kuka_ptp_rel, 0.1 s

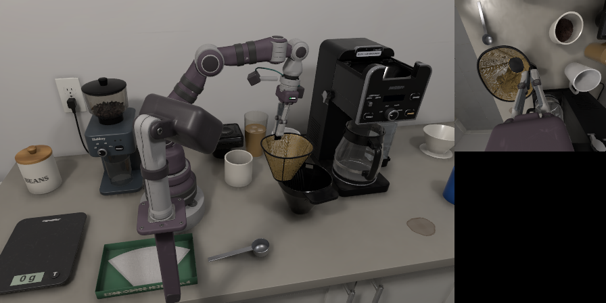R joints 0 28 -3 64 -5 95 -6, 277 -10 236, -13 -2 -99, -14 99 0, 3. Camera 32 -668 601, 15 84 -53, 98 -17 0

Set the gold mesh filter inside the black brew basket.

PTP_REL {A1 -0.11, A2 0.75, A3 0.09, A4 -1.38, A5 0.05, A6 0.63, A7 0.13}
GRIP(0.0)
